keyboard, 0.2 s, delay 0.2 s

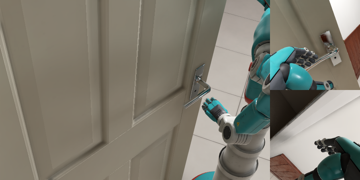R 166 866 1228, 0 100 0, -93 0 37, 63, tips 10 -8 81, 14 69 82, 3 70 83, -8 70 80, -19 69 68. L 286 971 798, 16 78 61, 64 39 -66, 43, tips 10 -4 82, 14 -57 83, 3 -58 83, -8 -58 80, -18 -60 72. Camera 2031, 3 75 66, 100 -4 0

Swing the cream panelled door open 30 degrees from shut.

esc
